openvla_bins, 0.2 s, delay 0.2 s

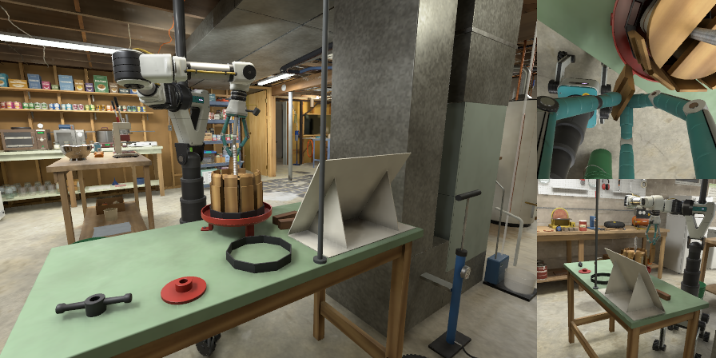R -140 -95 1020, -13 98 18, -79 1 -62, 3, tips 0 -13 198, 5 3 197, -4 3 197. Base. Camera 342, -1 -98 -18

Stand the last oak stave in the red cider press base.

153 132 113 128 123 129 21 128 128 128 129 127 128 127 127 128 128 128 128
